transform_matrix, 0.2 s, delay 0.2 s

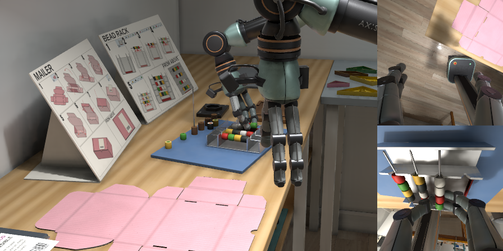R 303 -399 54, -32 33 -89, -48 -87 -15, 13, tips 0 -16 145, 12 15 146, -12 14 146. L 395 363 262, 0 0 -100, 0 -100 0, 126, tips 0 75 145, 12 -74 147, -12 -74 147. Base. Camera 586 1206 599, -7 -95 -32, -100 8 -2
right matrix: 0.820 -0.477 -0.317 0.303 -0.378 -0.867 0.325 -0.399 -0.430 -0.147 -0.891 0.054; gripper: 0.013; thumb: 0.000 -0.016 0.145; index: 0.012 0.015 0.146; middle: -0.012 0.014 0.146
left matrix: 1.000 0.000 -0.001 0.395 0.000 -1.000 -0.001 0.363 -0.001 0.001 -1.000 0.262; gripper: 0.126; thumb: 0.000 0.075 0.145; index: 0.012 -0.074 0.147; middle: -0.012 -0.074 0.147
base: 0.000 0.000 0.000

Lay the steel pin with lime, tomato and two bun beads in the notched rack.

right matrix: 0.851 -0.472 -0.230 0.302 -0.412 -0.872 0.265 -0.398 -0.326 -0.131 -0.936 0.048; gripper: 0.000; thumb: 0.000 -0.008 0.142; index: 0.012 0.010 0.144; middle: -0.012 0.009 0.144
left matrix: 1.000 0.000 -0.002 0.396 0.000 -1.000 -0.001 0.363 -0.002 0.001 -1.000 0.261
